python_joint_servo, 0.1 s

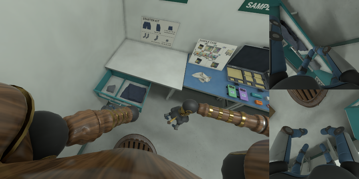R joints 73 74 -132 136 48 -76 77, 368 -265 954, -1 0 -100, 100 -4 -1, 70, tips 0 -45 179, 45 0 179, 0 44 179, -45 0 178. L joints -44 41 144 92 6 -84 -111, 454 317 696, 56 -32 -77, -80 2 -60, 0, tips 0 6 178, 137 0 165, 0 -10 178, -132 0 168. Torso joints 536. Base. Head 10 58. Camera 102 10 1766, 52 9 -85, 18 -98 0
right.servo_j([1.268, 1.299, -2.299, 2.379, 0.839, -1.321, 1.351])
right.gripper.move(0.070)
right.move_thumb(0.000, -0.045, 0.179)
right.move_index(0.045, 0.000, 0.179)
right.move_middle(0.000, 0.044, 0.179)
right.move_ring(-0.045, 0.000, 0.178)
left.servo_j([-0.767, 0.720, 2.514, 1.597, 0.113, -1.474, -1.943])
left.gripper.move(0.000)
left.move_thumb(0.000, 0.006, 0.178)
left.move_index(0.137, 0.000, 0.165)
left.move_middle(0.000, -0.010, 0.178)
left.move_ring(-0.132, 0.000, 0.168)
torso.move(0.536)
base.move(0.000, 0.000, 0.000)
head.move(0.176, 1.014)

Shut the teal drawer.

right.servo_j([1.269, 1.298, -2.300, 2.378, 0.838, -1.320, 1.351])
left.servo_j([-0.761, 0.722, 2.499, 1.585, 0.107, -1.467, -1.931])
left.move_thumb(0.000, 0.004, 0.177)
left.move_middle(0.000, -0.006, 0.176)
left.move_ring(-0.131, 0.000, 0.169)
head.move(0.173, 1.014)
